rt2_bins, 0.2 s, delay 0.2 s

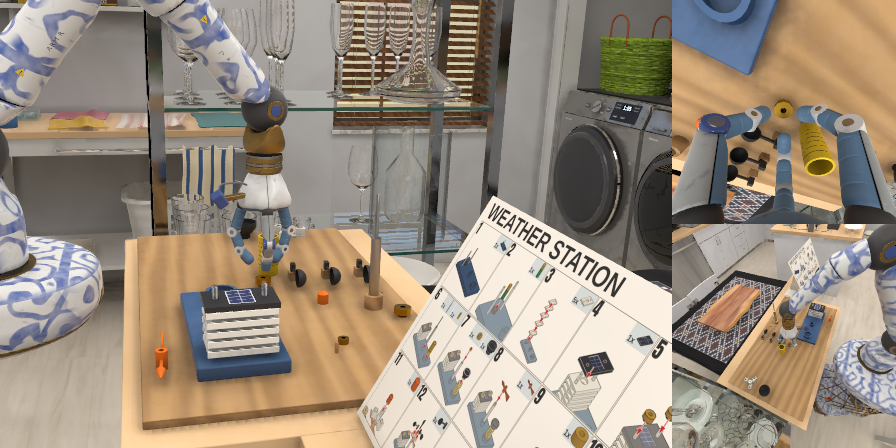R 490 56 941, 0 0 -100, 2 100 0, 34, tips 0 -26 146, 22 13 145, -21 12 145. Base. Camera 281 -1132 1336, 26 93 -27, 96 -26 3

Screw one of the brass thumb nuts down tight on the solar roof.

0 128 128 127 128 128 128 180 128 128 128 128 128 128 128 128 128 128 128 128
